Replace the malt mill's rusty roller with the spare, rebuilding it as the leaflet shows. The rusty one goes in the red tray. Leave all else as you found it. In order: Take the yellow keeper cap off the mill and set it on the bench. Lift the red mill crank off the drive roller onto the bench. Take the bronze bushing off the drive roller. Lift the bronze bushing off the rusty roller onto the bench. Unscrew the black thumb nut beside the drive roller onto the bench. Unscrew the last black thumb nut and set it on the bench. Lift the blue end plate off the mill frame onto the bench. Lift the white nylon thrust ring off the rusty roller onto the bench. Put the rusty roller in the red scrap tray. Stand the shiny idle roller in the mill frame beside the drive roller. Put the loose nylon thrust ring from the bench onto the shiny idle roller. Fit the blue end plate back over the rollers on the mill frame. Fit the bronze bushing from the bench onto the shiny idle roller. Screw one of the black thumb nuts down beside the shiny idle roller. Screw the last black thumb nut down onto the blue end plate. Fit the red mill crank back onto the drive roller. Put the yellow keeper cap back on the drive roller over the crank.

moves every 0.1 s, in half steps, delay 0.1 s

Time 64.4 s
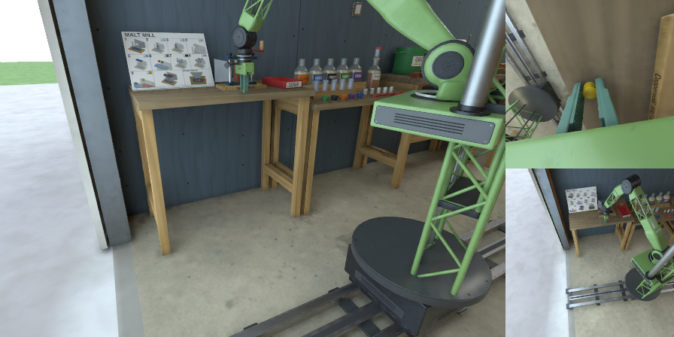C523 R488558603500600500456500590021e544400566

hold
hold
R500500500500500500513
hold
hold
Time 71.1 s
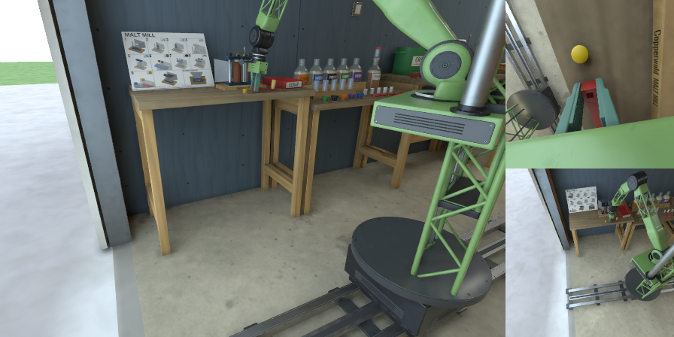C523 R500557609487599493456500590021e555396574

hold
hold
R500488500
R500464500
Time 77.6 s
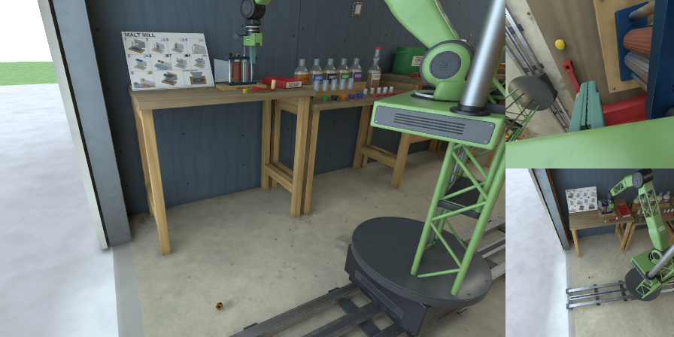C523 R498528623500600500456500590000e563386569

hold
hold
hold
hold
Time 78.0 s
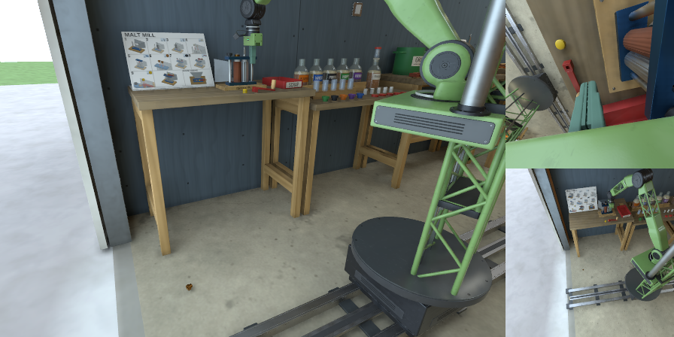C523 R498528623500600500456500590000e563386569

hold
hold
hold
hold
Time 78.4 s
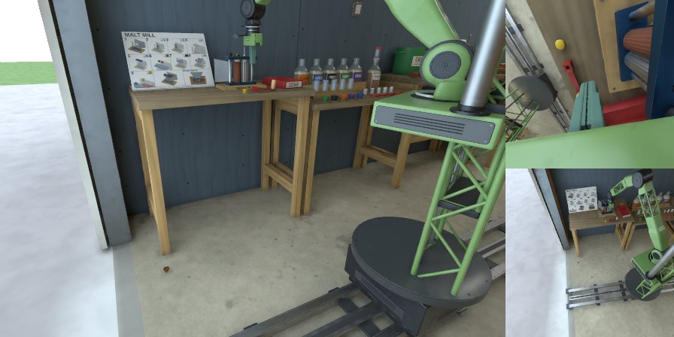C523 R498528623500600500456500590000e563386569

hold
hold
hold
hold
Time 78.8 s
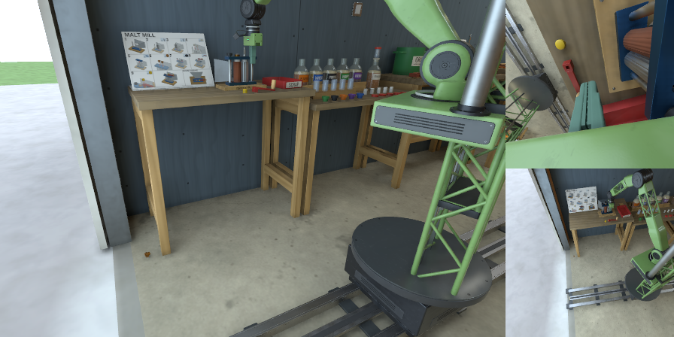C523 R498528623500600500456500590000e563386569

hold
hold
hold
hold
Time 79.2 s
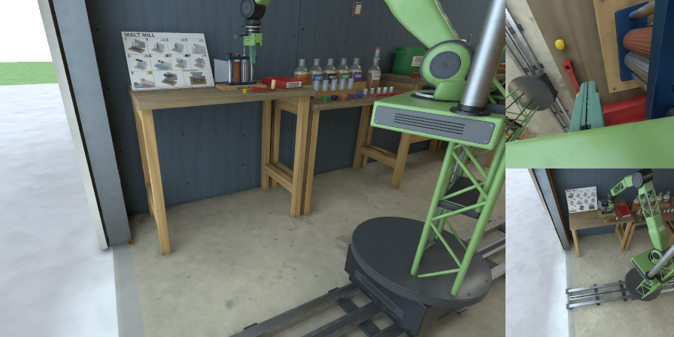C523 R498528623500600500456500590000e563386569

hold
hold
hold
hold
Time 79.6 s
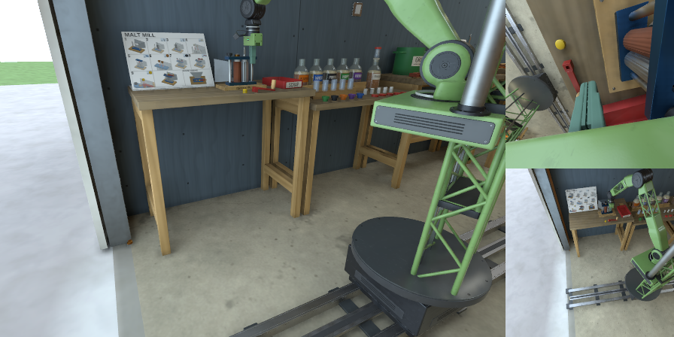C523 R498528623500600500456500590000e563386569

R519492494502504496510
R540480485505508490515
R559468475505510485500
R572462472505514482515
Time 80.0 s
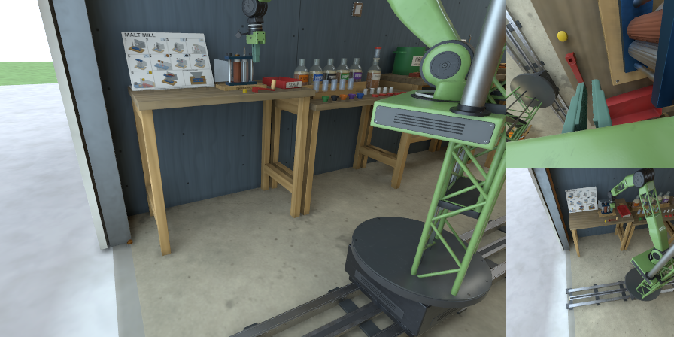C523 R504525621505600502460500591015e565384567

R580458469505516479500
R585454465507516478514
R583456467507516478500
R582456465507516478513
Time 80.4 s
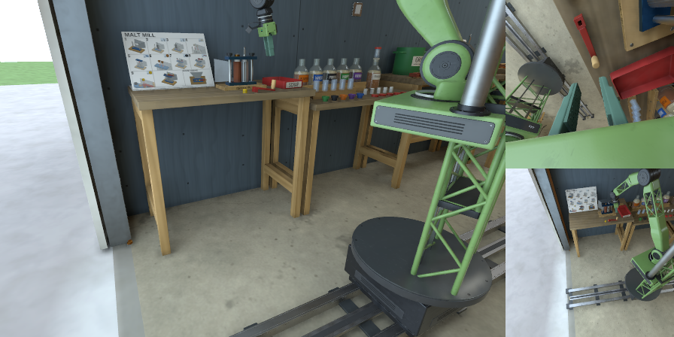C523 R521515614521598505471501596036e573375559

R581456466507514478500
R576458468505514479507
R559468475504512483500
R537480485502508487500
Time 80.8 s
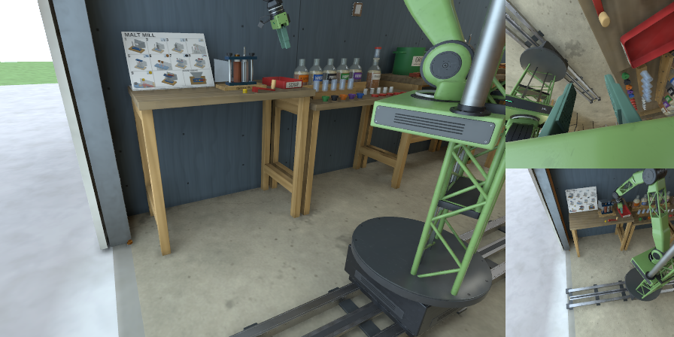C523 R538506607535593506482500598050e581368552

R522490491500504492500
R512494495502502496500
hold
hold
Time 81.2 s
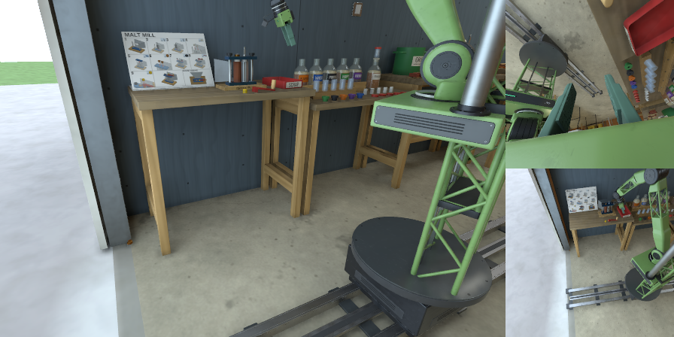C523 R543504605540591507485500599050e583366550

hold
hold
hold
R508504485500500500540
R517508465500500500540
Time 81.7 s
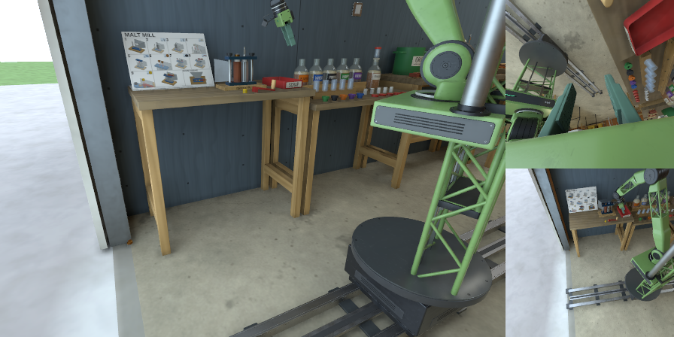C523 R543504605540591507485500599050e583366550

R523510451500500500540
R526514446500500500540
R523512454500500500530
R517506468
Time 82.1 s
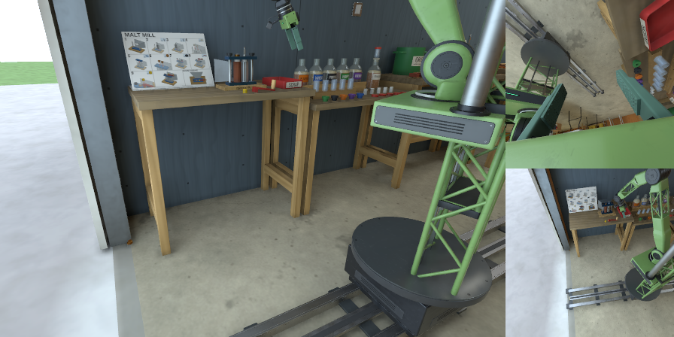C523 R548507594540591507485499599096e585363545

R511504482
R505502490
hold
hold
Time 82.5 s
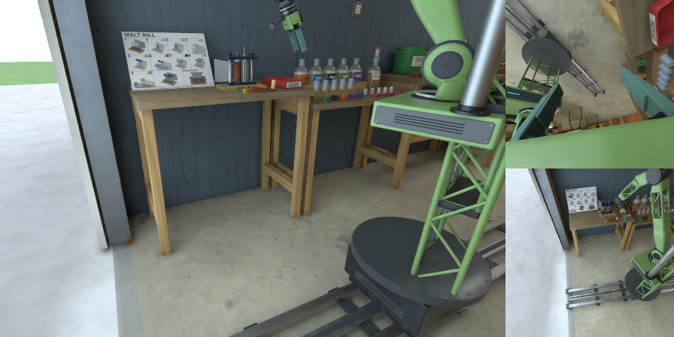C523 R550507591540591507485499599104e586362543

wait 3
R496524487497500508500
R494550473496502517500
R493572460496504525500
R489586453496504534500
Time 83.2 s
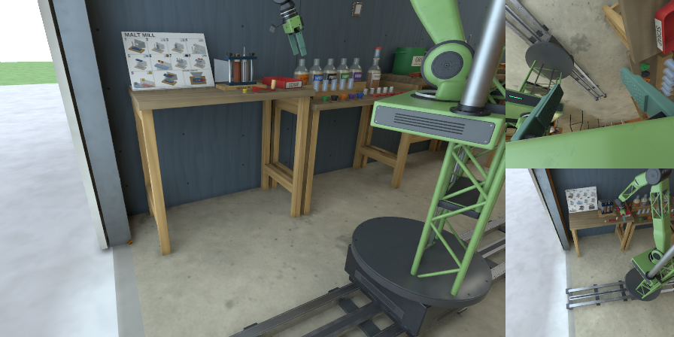C523 R549513588535594505485500599104e586362543

R489592450496504537500
R488588451494504535500
R492568461495504527500
R494546476498502518500
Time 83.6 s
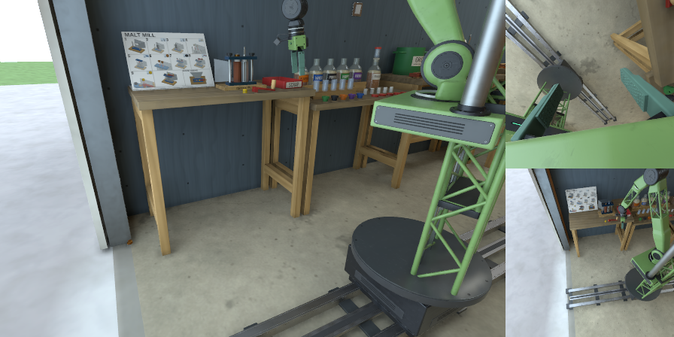C523 R547533577510599501488500599104e581365547

R496524484500500511500
R499512493500500506500
R499504499
R500502500
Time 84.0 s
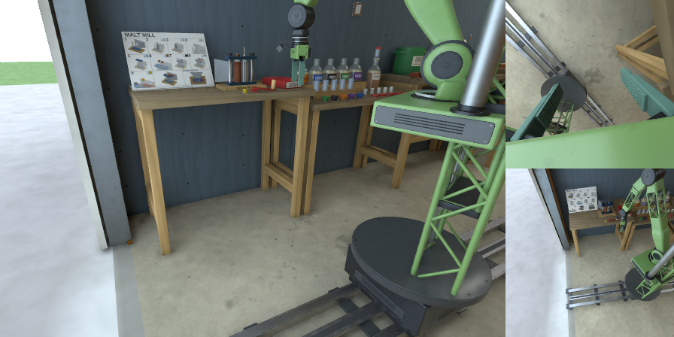C523 R546539573501600500489500599104e579368549

hold
hold
hold
R500500500499466501500
R500500500499434501500
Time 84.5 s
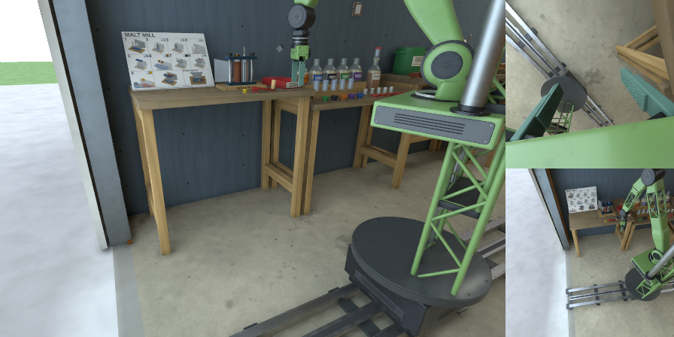C523 R546540573500600500489500599104e579368549

R500500500500422500500
R499500499501420499500
R500500500500418500500
R500500500500418500500
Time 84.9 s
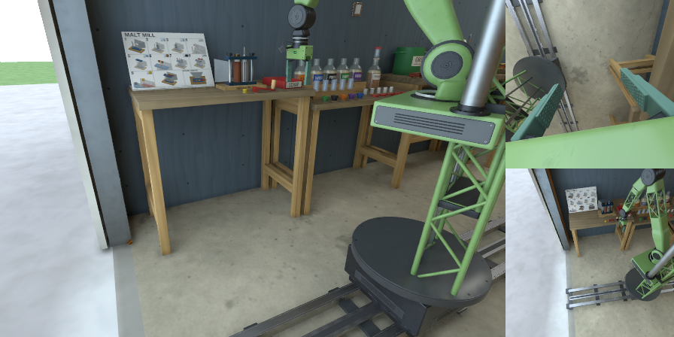C523 R546540573500600500438500578104e579368549

R500500500500418500500
R500500500500420500500
R501500501500420500500
R500500500500418500500
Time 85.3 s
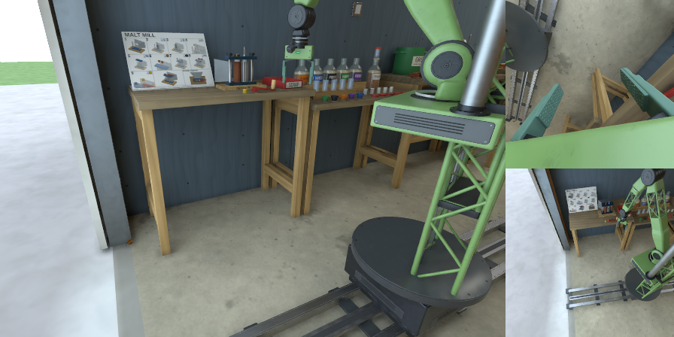C523 R546540573500600500404500527104e579368549

R499500499500418500500
R500500500500420500500
R500500500500422500500
R500500500500444500500
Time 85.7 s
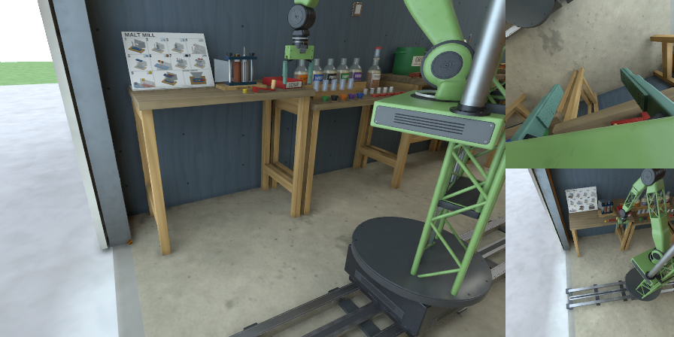C523 R546540573500600500406500465104e579368549

R500500500500476500500
hold
hold
hold
R494486520500508500500
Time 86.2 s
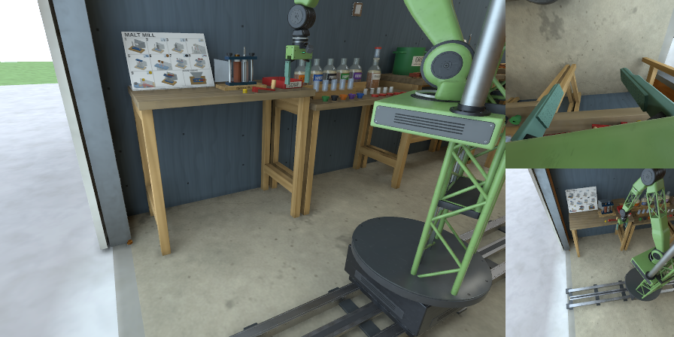C523 R546540573500600500418500442104e579368549

R487472542500518500500
R483458562500526500500
R477450576500530500500
R477444584500532500500
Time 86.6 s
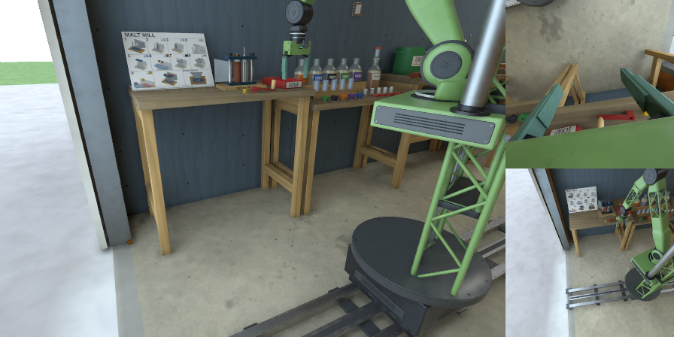C523 R543534581500600500412500453104e583366550

R475442585500534500500
R475442585503534500500
R475446585503534500500
R473448585500534500500
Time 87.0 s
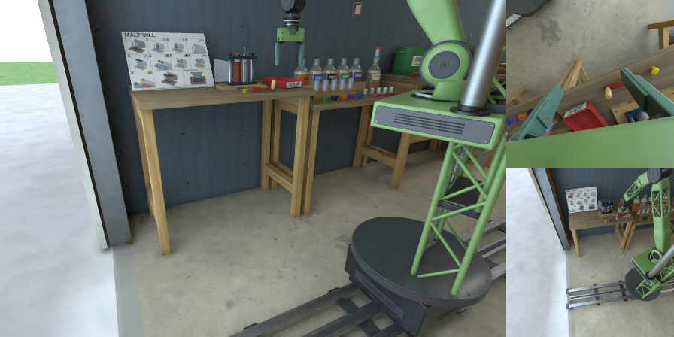C523 R538521600500600500403500477104e589365554

R471452589500534500500
R468456589500536500500
R465460589500536500500
R462466592501536501500
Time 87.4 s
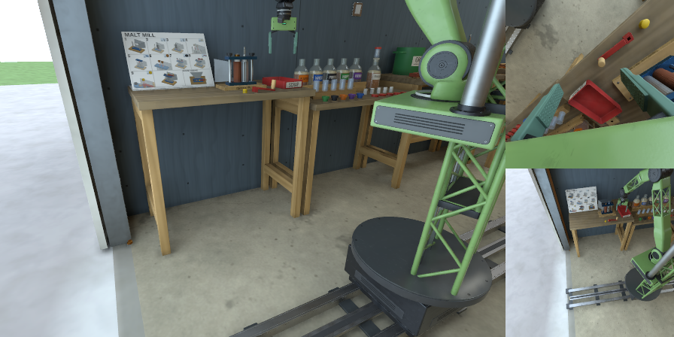C523 R532510620501600500400501504104e590367560

R460470592501536501500
R458476593500536500500
R455482593501534499500
R452488593503534500500
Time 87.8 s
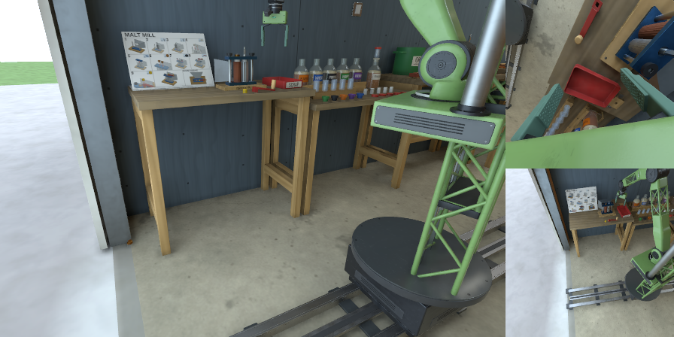C523 R523503640500600499405501532104e586373570

R451490591501536501500
R447498593500536500500
R445504591500534500500
R446510588501532501500
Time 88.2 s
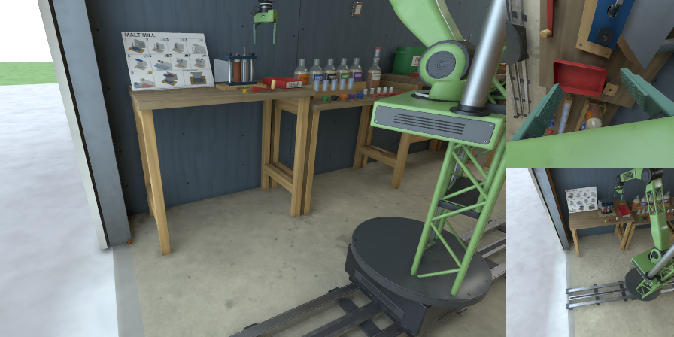C523 R512501661501600499417501556104e579385583

R446514588501532501500
R443518588501534501500
R441522587501532501500
R441522584501530501500
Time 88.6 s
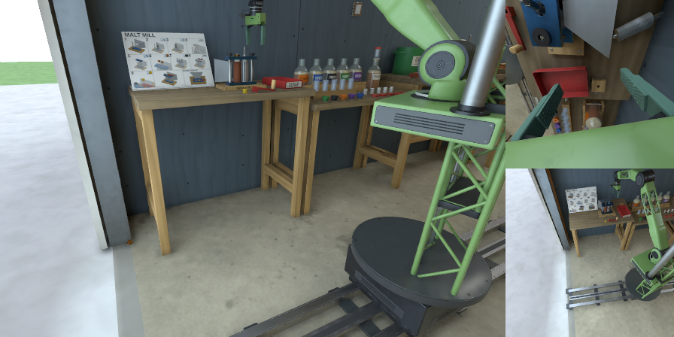C523 R500503681501600499434501576104e569402597

R444522578500530500500
R458518561500524500500
R471512543503514500500
R483504523503508500500
